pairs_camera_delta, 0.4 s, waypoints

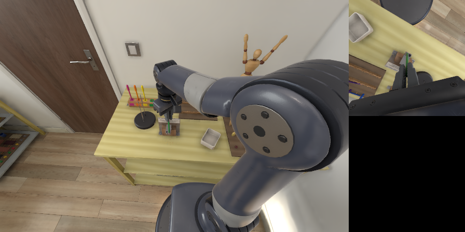R -25 8 585, 0 65 76, -75 50 -43, 6. Base. Head 4 50. Camera 662, 0 -64 -76

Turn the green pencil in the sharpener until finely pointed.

position x=+0 y=+1 z=+1 rotation rx=+0.0 ry=-0.3 rz=-0.4 grip=+15 | base forward=+0 left=+0 turn_left=+0.0 | head pan=+0.0 tilt=-0.1
